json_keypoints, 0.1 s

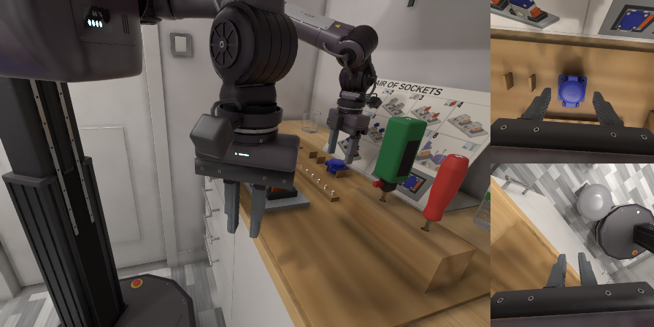R 467 -223 116, 1 0 -100, -100 5 -1, 19. L 654 209 72, 0 0 -100, 49 -87 0, 66. Base. Camera 512 -476 317, -17 90 -41, 98 21 5
{"right": {"points": [466.2, -223.1, 236.2, 486.4, -224.4, 116.3, 447.7, -222.4, 116.0]}, "left": {"points": [653.6, 208.9, 192.0, 674.9, 171.3, 72.0, 632.8, 246.5, 72.0]}, "base": [0.0, 0.0, 0.000]}

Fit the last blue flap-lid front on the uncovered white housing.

{"right": {"points": [466.2, -223.2, 236.2, 486.3, -224.4, 116.3, 447.7, -222.4, 116.0]}, "left": {"points": [652.6, 208.6, 174.0, 673.9, 171.0, 54.0, 631.6, 246.2, 54.0]}, "base": [-0.1, 0.0, 0.000]}
